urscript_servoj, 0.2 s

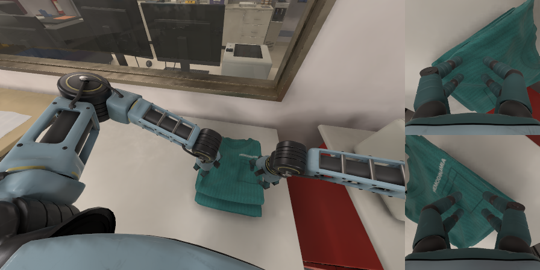R joints 91 50 -109 129 -116 73 48, 404 -140 154, 25 2 -97, -78 -58 -22, 34, tips 19 -25 131, 19 25 131, -19 25 131, -19 -25 131. L joints 96 30 -112 123 -112 73 70, 391 66 154, 25 2 -97, 85 -48 22, 34, tips 19 25 131, 19 -25 131, -19 -25 131, -19 25 132. Torso joints 715. Base. Head 15 50. Camera 128 20 660, 62 17 -77, 26 -97 0
servoj([1.5893, 0.8709, -1.8939, 2.2455, -2.0200, 1.2685, 0.8411]) # right
rq_move(178) # right
set_thumb([0.019, -0.025, 0.131]) # right
set_index([0.019, 0.025, 0.131]) # right
set_middle([-0.019, 0.025, 0.131]) # right
set_ring([-0.019, -0.025, 0.131]) # right
servoj([1.6796, 0.5242, -1.9585, 2.1538, -1.9469, 1.2828, 1.2158]) # left
rq_move(178) # left
set_thumb([0.019, 0.025, 0.131]) # left
set_index([0.019, -0.025, 0.131]) # left
set_middle([-0.019, -0.025, 0.131]) # left
set_ring([-0.019, 0.025, 0.132]) # left
set_torso([0.715])
set_base([0.000, 0.000, 0.0000])
set_head([0.2624, 0.8728])

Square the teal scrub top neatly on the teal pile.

servoj([1.5617, 0.8970, -1.9040, 2.3552, -2.0833, 1.3059, 1.1123]) # right
rq_move(175) # right
set_middle([-0.019, 0.026, 0.131]) # right
servoj([1.6411, 0.5045, -1.9456, 2.2383, -1.9941, 1.3392, 1.5091]) # left
rq_move(175) # left
set_thumb([0.019, 0.026, 0.131]) # left
set_head([0.2602, 0.8723])
